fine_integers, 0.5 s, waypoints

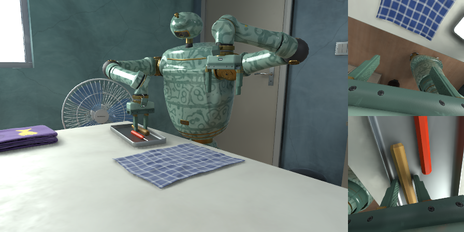R 483 22 17, 0 0 -100, 95 -30 0, 33. L 416 387 208, 0 0 -100, 0 -100 0, 110. Base. Camera 1243 907 288, -73 -66 -18, -67 74 1
48306,2221,1652,25280,18576,-1,3283,41581,38725,20760,-31415,-16,21,11000,0,0,0

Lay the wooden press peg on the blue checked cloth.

48384,2249,1994,25273,18595,1,1682,41583,38726,20763,-31414,-16,9,11000,-4,-1,-1
